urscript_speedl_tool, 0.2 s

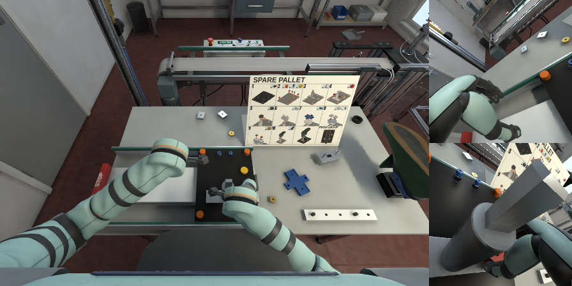R 97 629 221, -7 100 0, 60 4 80, 27, tips 12 18 105, 20 58 105, 5 58 106. L -119 528 297, 0 100 0, 34 0 -94, 52, tips 12 -7 104, 17 -72 105, 3 -72 105. Base. Head 0 54. Camera 718, 0 82 57, 100 0 0

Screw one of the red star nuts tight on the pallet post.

speedl(in_tool([0.001, 0.003, 0.001, -0.01, 0.01, -0.64]), a=5) # right
rq_move(161) # right
set_thumb([0.000, -0.006, 0.001]) # right
set_index([0.001, 0.012, 0.001]) # right
set_middle([0.000, 0.008, 0.002]) # right
speedl(in_tool([0.003, -0.001, 0.000, 0.00, 0.00, 0.00]), a=5) # left
rq_move(92) # left
set_thumb([0.000, 0.000, 0.000]) # left
set_index([0.000, 0.000, 0.000]) # left
set_middle([0.000, 0.000, 0.000]) # left
set_base([0.000, 0.000, 0.00])
set_head([0.00, 0.00])
